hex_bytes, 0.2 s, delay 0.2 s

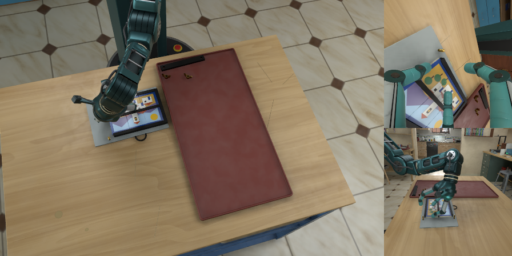R -195 985 556, -5 81 59, 65 -42 64, 70, tips 0 -44 153, 37 21 152, -38 22 152. Base. Camera 1028, 5 90 43, 100 -5 0

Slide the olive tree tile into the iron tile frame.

8268397888047B9838AB380084880179F7CA8008637C4801800800800
